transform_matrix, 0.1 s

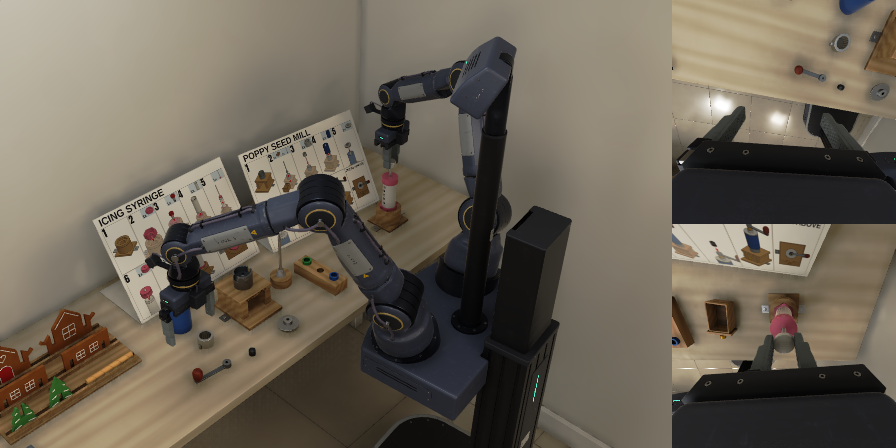R 455 -366 1014, 0 0 -100, -1 -100 0, 29. L 400 501 1042, 0 0 -100, 0 -100 0, 110. Base. Camera -676 1398 2322, 49 -64 -59, -80 -60 1
right matrix: 1.000 -0.010 0.000 0.455 -0.010 -1.000 -0.001 -0.366 0.000 0.001 -1.000 1.014; gripper: 0.029
left matrix: 1.000 0.000 -0.001 0.400 0.000 -1.000 0.000 0.501 -0.001 0.000 -1.000 1.042; gripper: 0.110
base: 0.000 0.000 0.000

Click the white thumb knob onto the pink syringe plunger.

right matrix: 1.000 -0.011 -0.001 0.455 -0.011 -1.000 -0.003 -0.366 -0.001 0.003 -1.000 1.014; gripper: 0.043
base: 0.000 0.000 0.001
